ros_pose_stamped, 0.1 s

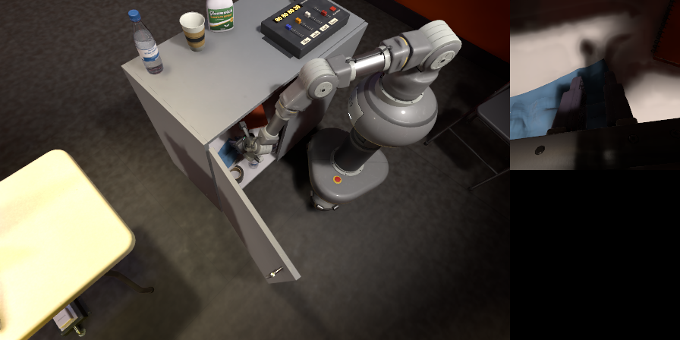R 646 61 515, 53 -49 -69, -68 -73 0, 24. Camera 585 684 1536, -3 -42 -90, -100 -3 5
pose: {position: {x: 0.6460, y: 0.0609, z: 0.5149}, orientation: {x: 0.857, y: -0.336, z: 0.364, w: 0.142}}
gripper: {position: 0.0243}

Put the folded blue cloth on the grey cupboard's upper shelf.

pose: {position: {x: 0.6469, y: 0.0520, z: 0.4905}, orientation: {x: 0.860, y: -0.334, z: 0.358, w: 0.142}}
